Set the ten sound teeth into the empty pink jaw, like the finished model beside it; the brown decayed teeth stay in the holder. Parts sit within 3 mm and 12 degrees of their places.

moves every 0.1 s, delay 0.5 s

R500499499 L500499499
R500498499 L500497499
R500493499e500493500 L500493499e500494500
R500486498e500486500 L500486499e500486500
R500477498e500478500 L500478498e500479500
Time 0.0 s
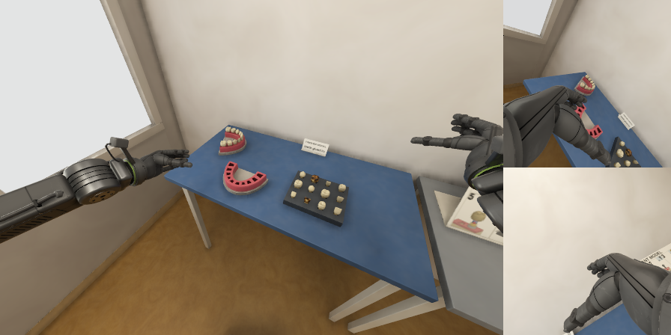C542 R595548330474524594589469533081t513490603i518589604m503590605r489590602l476588586e624584229 L454579344591526532539471413081t513510603i518411604m503411605r489410602l476412586e373564254

R500471498e501473501 L500471498e500475500
R500467499e502468503 L500467498e500472500
R500469499e502469502 L500468499e500473501
R500473499e501473501 L499473500e500475501
R500476499e500476500 L499477499e500477500
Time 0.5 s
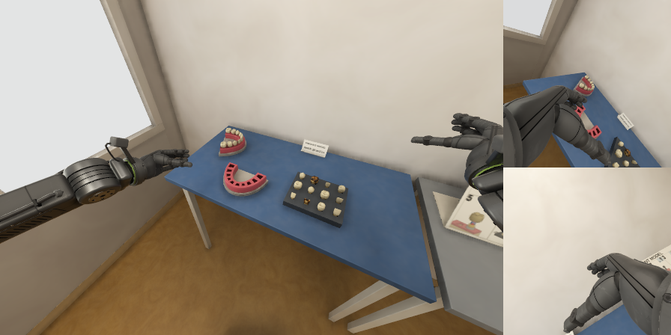C542 R595547330474524594589469533081t513490603i518589604m503590605r489590602l476588586e624585229 L454579344591526532539471413081t513510603i518411604m503411605r489410602l476412586e373565254

R500476499e499476500 L500476499e500476500
R500473498e500474500 L500473499e500474500
R500474498e500474500 L500473499e500474501
R500474498e500475500 L500474499e500476500
R500475499e500474500 L500474498e500476500
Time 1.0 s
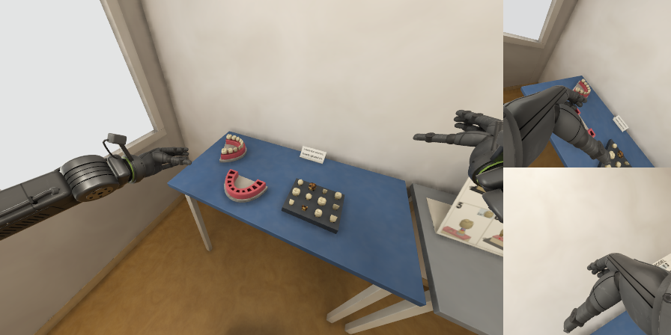C542 R595546330474524594589469533081t513490603i518589604m503590605r489590602l476588586e624583230 L454577344591526532539471413081t513510603i518411604m503411605r489410602l476412586e373565254

R500474499e500474500 L500474498e500475500
R500474499e500474500 L500474499e500474500
R500474498e500474500 L500475499e500474501
R500476498e499477499 L500477499e500476501
R499482498e498481498 L500482499e500478500
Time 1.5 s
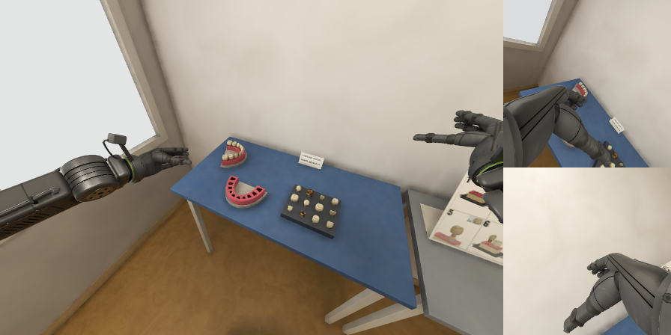C542 R595546330474524594589469533081t513490603i518589604m503590605r489590602l476588586e624584230 L454577344591526532539471413081t513510603i518411604m503411605r489410602l476412586e373565254

hold
hold
R500499499
hold
hold
